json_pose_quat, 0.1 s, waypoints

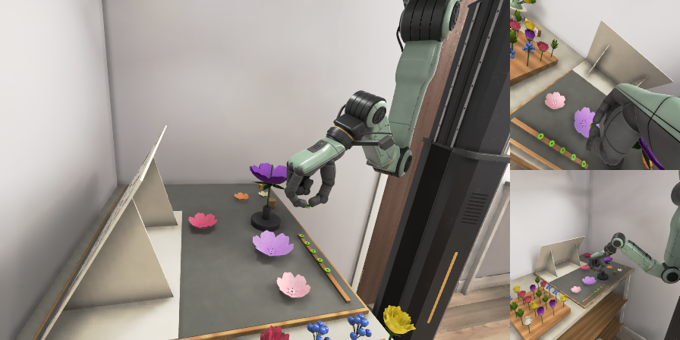R 362 291 141, -1 1 -100, 93 38 -1, 0, tips 22 42 129, 25 67 131, 8 53 85, -13 49 76. Base. Camera 437 836 391, 9 -95 -31, -99 -13 9
{"arm": {"position": [0.362, 0.291, 0.141], "rotation": [0.006, -0.557, -0.831, 0.000], "gripper": 0.000, "thumb": [0.022, 0.042, 0.129], "index": [0.025, 0.067, 0.131], "middle": [0.008, 0.053, 0.085], "ring": [-0.013, 0.049, 0.076]}, "base": [0.000, 0.000, 0.000]}

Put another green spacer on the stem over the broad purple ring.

{"arm": {"position": [0.403, 0.240, 0.185], "rotation": [0.009, -0.556, -0.831, -0.002], "thumb": [0.022, 0.043, 0.128], "index": [0.025, 0.065, 0.130], "middle": [0.008, 0.052, 0.086]}, "base": [0.001, 0.000, 0.000]}
